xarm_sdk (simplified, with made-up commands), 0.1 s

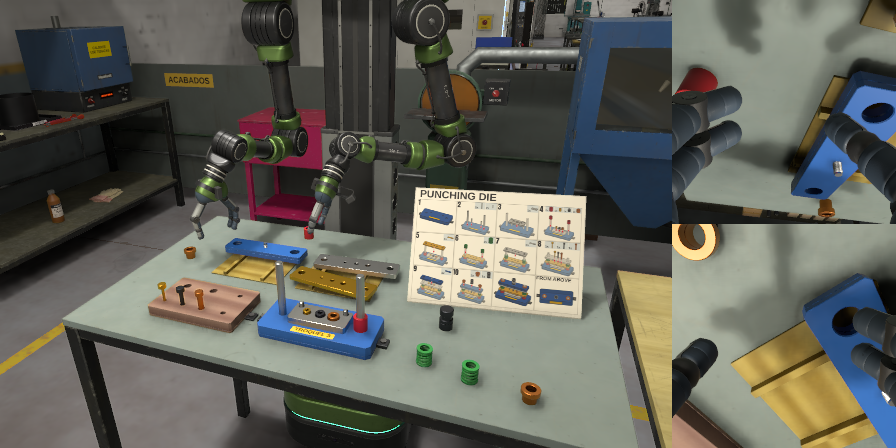R 393 -278 973, 0 0 -100, -86 50 1, 81, tips 0 -50 146, 12 48 147, -12 49 147. L 276 -28 967, 1 -35 -94, 100 7 -2, 50, tips 0 34 145, 12 -33 147, -12 -33 147. Base. Camera 1504 453 1540, -87 -29 -40, -31 95 -2
right.set_servo_cartesian([393.0, -278.2, 972.7, 179.7, 0.0, -120.1])
right.set_gripper_position(546)
right.move_thumb(0.0, -49.6, 145.7)
right.move_index(11.5, 48.5, 146.8)
right.move_middle(-11.5, 48.5, 146.5)
left.set_servo_cartesian([275.9, -28.1, 966.6, -178.8, 20.3, 94.5])
left.set_gripper_position(335)
left.move_thumb(0.0, 33.6, 145.2)
left.move_index(11.5, -33.0, 146.6)
left.move_middle(-11.5, -33.2, 146.8)
base.move(0.0, 0.0, 0.0)

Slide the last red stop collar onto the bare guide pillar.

right.set_servo_cartesian([393.2, -278.4, 972.4, 179.7, 0.0, -120.1])
right.set_gripper_position(551)
right.move_thumb(0.0, -49.4, 145.7)
right.move_index(11.5, 49.1, 146.7)
right.move_middle(-11.5, 48.9, 146.5)
left.set_servo_cartesian([222.9, -61.1, 955.6, -178.0, 24.8, 85.3])
left.set_gripper_position(339)
left.move_index(11.5, -33.2, 146.6)
base.move(0.1, -0.1, 0.0)
